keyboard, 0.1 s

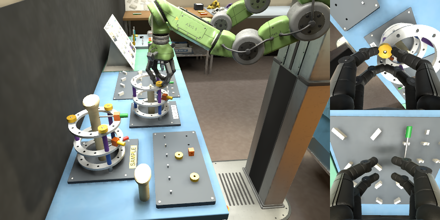R -36 490 1190, 0 100 0, 11 0 -99, 24, tips 18 -20 147, 18 20 147, -18 20 146, -18 -20 146. L -15 390 816, 0 100 0, -89 0 46, 19, tips 19 17 146, 18 -18 146, -18 -5 141, -18 5 141. Base. Camera 564, 0 54 84, 100 0 0

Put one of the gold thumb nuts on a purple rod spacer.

L> d2 s2 e9 x15 thumb 0 11 6 index 0 -15 10 middle 0 -9 5 ring 0 8 5
